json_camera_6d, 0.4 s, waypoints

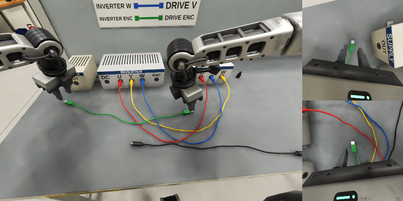R 137 13 452, 33 57 75, 31 68 -66, 31. L -337 -27 479, -31 57 77, 37 -67 64, 31. Base. Head -11 46. Camera 389, 0 -70 -72
{"right": {"position": [0.137, 0.013, 0.452], "rotation": [0.891, -0.453, -0.044, 0.315, 0.682, -0.660], "gripper": 0.031}, "left": {"position": [-0.337, -0.027, 0.479], "rotation": [-0.876, -0.483, 0.006, 0.373, -0.669, 0.643], "gripper": 0.031}, "base": [0.000, 0.000, 0.000], "head": [-0.191, 0.802]}

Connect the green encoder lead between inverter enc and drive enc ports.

{"right": {"position": [0.135, 0.014, 0.452], "rotation": [0.893, -0.448, -0.042, 0.312, 0.684, -0.659], "gripper": 0.031}, "left": {"position": [-0.338, -0.021, 0.485], "rotation": [-0.873, -0.488, 0.005, 0.376, -0.667, 0.643], "gripper": 0.031}, "base": [0.000, 0.000, 0.000], "head": [-0.191, 0.802]}
